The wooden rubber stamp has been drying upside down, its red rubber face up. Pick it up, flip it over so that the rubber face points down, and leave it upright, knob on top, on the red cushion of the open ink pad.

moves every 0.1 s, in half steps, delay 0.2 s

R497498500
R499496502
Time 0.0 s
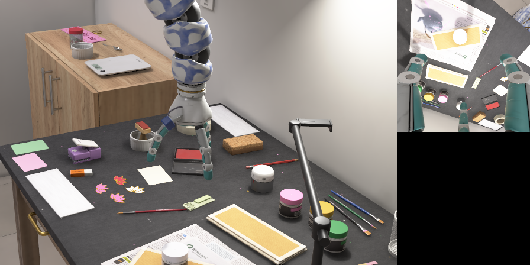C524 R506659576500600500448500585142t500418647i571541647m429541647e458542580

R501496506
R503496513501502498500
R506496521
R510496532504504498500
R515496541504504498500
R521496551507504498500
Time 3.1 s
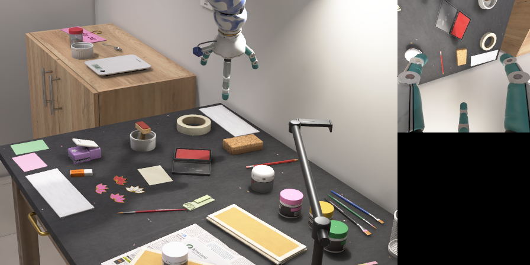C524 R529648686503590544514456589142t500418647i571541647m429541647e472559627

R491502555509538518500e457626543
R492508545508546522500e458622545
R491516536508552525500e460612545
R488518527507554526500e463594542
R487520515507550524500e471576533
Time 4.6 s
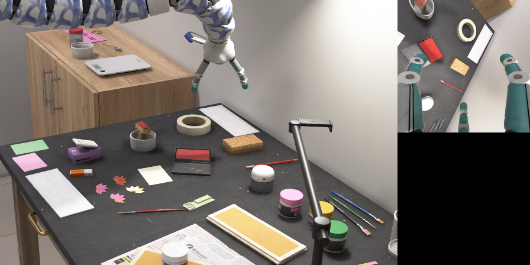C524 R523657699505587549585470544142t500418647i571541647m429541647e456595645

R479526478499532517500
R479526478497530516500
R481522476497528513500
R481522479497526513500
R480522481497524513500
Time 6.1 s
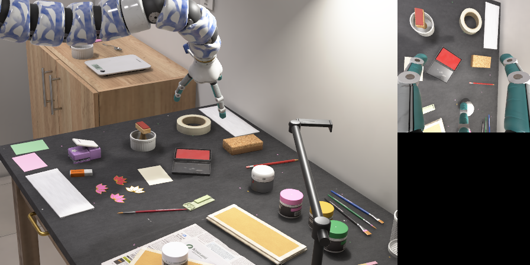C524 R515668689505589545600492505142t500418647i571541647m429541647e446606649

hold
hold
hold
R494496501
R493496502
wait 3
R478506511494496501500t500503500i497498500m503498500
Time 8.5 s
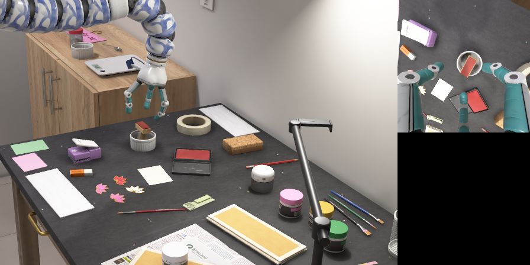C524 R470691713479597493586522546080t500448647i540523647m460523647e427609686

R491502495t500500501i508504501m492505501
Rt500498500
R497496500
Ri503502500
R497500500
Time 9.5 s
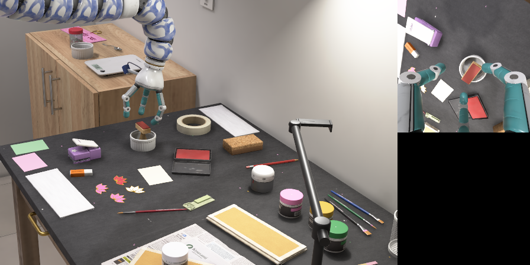C524 R467697713476596485582528551078t500453646i541523646m459524647e437604683

R487532497e498518496
R490522497e500514497
hold
hold
Rt500506500i495497500m505497500
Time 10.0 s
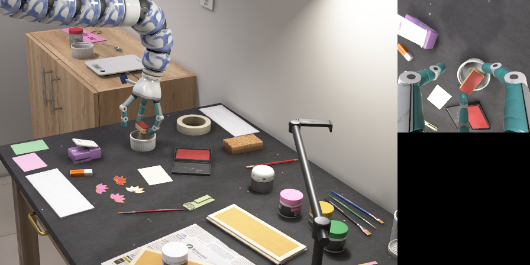C524 R465703712476596485582528550078t500453646i541523646m459524647e437606683

Rt500512500i490494500m510494500
Rt500512500i490494500m510494500
Rt500503499i496498499m504498499
Rt500503499i493497498m507496498
Rt500506498i487494496m513494496
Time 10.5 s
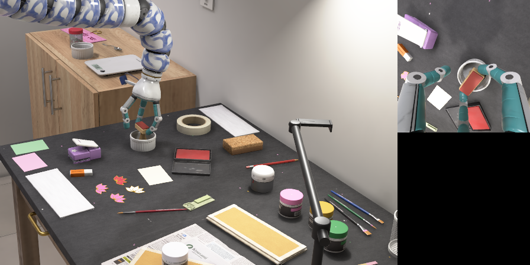C524 R465704712476596485582528551060t500464646i534519647m465519647e437607683

Rt500508498i486493496m514493496
hold
hold
hold
hold
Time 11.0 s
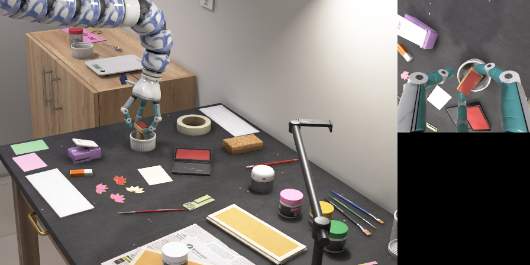C524 R465704712476596485582528551052t500471644i533514646m466514646e437607683

Rt500499500i487498497m513498497
hold
Ri488498497m512498497
Ri487498497m513498497
Rt500501500
hold
R497490500
R497478500
R499460494501498498500
R503442487503494500500t500499500
R509438476507484501500i488498497
R512448466512476502500m512498497e500470462
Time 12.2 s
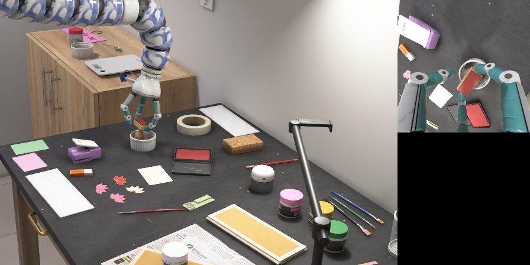C524 R465700712477596486582527551051t500472644i533514646m466514645e436606682

R516464459514468501500i487498497m513498497e495482459
R518472456514466501500t500501500e491492464
R517476457514464501500e483498473
R520478454516464500500e473508488
R519484451516464500500e463518504
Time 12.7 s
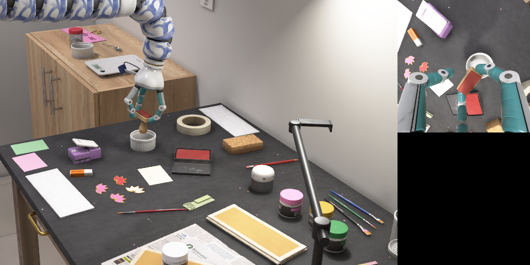C524 R469691704479597490569522569052t500471644i533514646m466514645e434600674

R517490447514464501500e465520505
R520492444514466499500t500499500e476516501
R523494444513466497500e488512495
R524496442513462497500i488498497m512498497e495510488
R534498424517452496500i487498497m513498497e504508470
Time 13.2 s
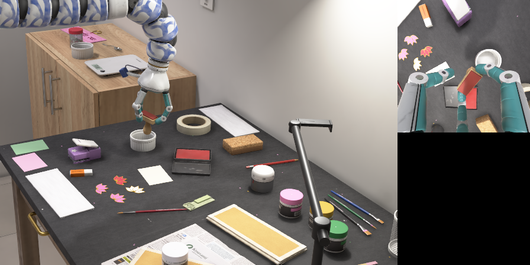C524 R473689694480598496550514586052t500471644i533514646m466514645e428602673

R543500403521440494500t500501500e511510455
R552506383525432492500e519518438
R557514374528426492500e527534429
R561522369527424489500
R564530369526422487500e546540396
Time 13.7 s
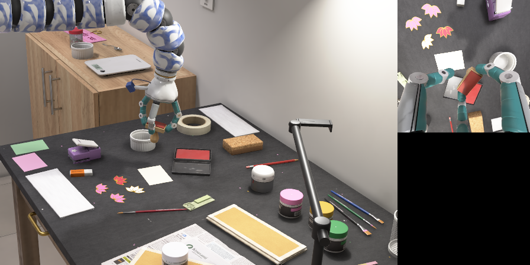C524 R481690678484599502518501598051t500471644i533514645m466514645e428604667

R564536374524424483500t500499500
R557546389521430484500i488498497
R544554415520440485500m512498497
R526556446516452487500i487498497m513498497
R513550469510466490500t500501500
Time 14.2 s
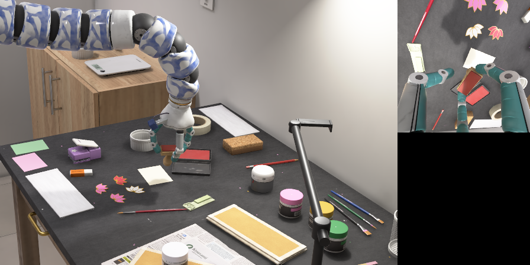C524 R495698652488598513463484591052t500471644i533514645m466514645e439612642

hold
hold
hold
R497500500501500498500
Rt500499500
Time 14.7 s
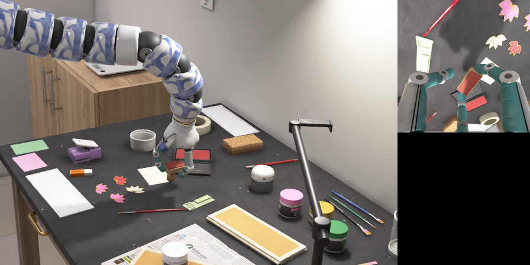C524 R497705648490598516449481584051t500472644i533514645m466514645e441614634

Ri488498497
Rm512498497
R497498500i487498497m513498497
R495508503t500501500
R493518505
R497520503491500495500
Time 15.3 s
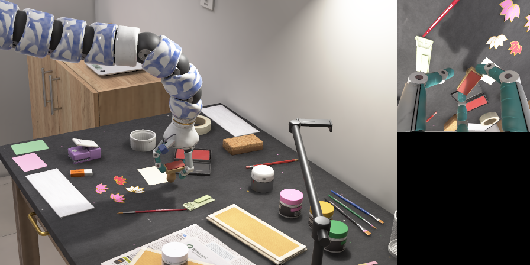C524 R497705648490598516449481584052t500471644i533514645m466514645e441615634

R500514497480500489500
R504508493467500481500t500499500
R505504488458500473500
R504506485450500469500m512498497
R501510486446500468500
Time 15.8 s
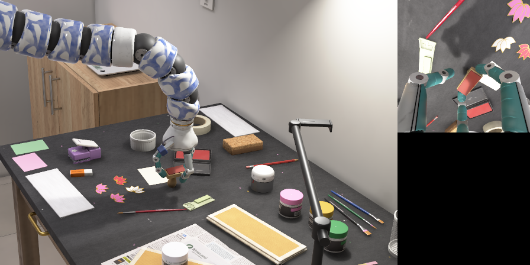C524 R498708647498600503448497585052t500471644i533514645m466514645e436618644

R503512487444500467500t500501500m513498497
R502514488443500466500
R504516493444500464500
R499518494444500464500
R498518499449500468500
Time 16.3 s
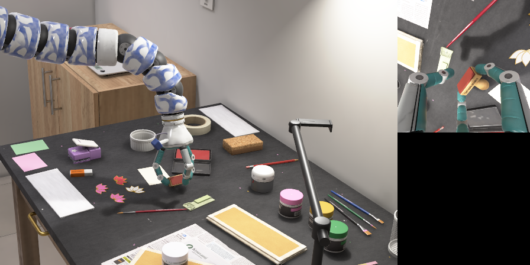C524 R500711643519593468452537579051t500472644i533514645m467514645e422627663

R499516502454498470500t500499500i488498498m512499498
R500514500462498477500
R499510502471500482500i489497498m511497498
R499504502482500488500t500495501i493500499m507500499
Rt500487502i502505500m498505500
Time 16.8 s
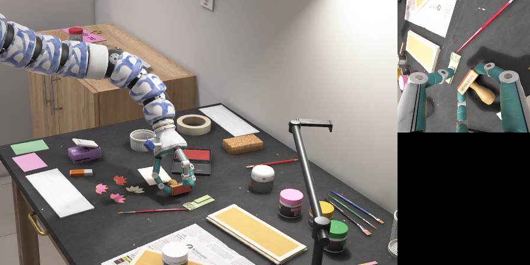C524 R501714642534574443461567563052t500471644i533514646m466514646e415638669

Rt500481502i510509501m491509501
Ri510510501m490510501
Ri508508500m492508500
Rt500497500i503504500m497504500
hold
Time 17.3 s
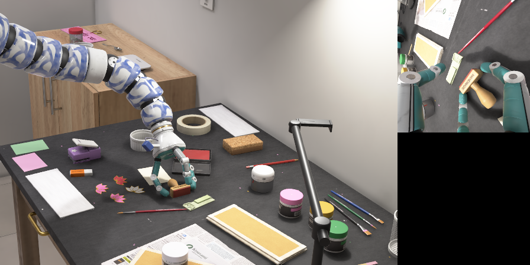C524 R501714642537571440463570561082t500451646i543524647m457524647e415639670

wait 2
R492498509
R486496520t500506500i495497500m505497500
R476498532t500512500i490494500m510494500
R471500541500498500500t500512500i490494500m510494500
R470500543t500512500i489494500m510494500
R474500541t500512500i489494500m510494500
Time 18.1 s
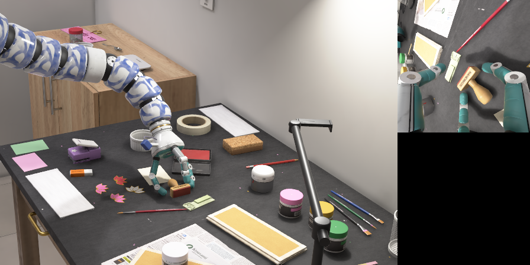C524 R499714644537571440463570561074t500456646i540523647m461523647e413639672

R480500530t500510500i489494500m510494500
R488502518t500502500i496498499m503498499
R494502511t500506498i492495497m508495497
R496502505t500501499i498499499m502499499
R497502503t500505499i493496499m506496499
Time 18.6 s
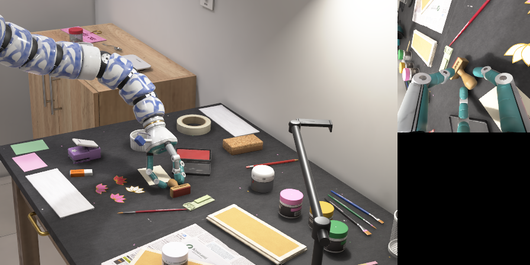C524 R495715651537571440462570560041t500472646i525514647m474515646e409639675

Rt500507498i490495497m509495497
R499502502t500499501i501501501m500500501
Rt500499500i499500500m500500501
R498502499t500496502i505504502m496503502
R497502500
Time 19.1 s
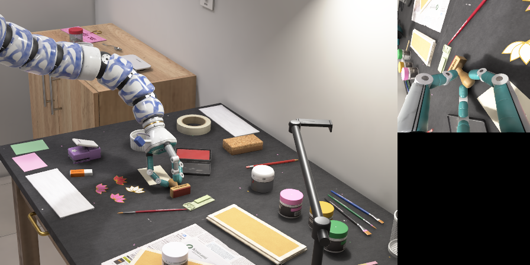C524 R495716652537571440462570560029t500477645i519511645m480511645e410640675

Rt500502501i498499501m503499501
Rt500504500i497498500m503498500
Rt500505500i496497500m504498500
Rt500504500i496497500m504498500
Rt500501500i498499499m502499499
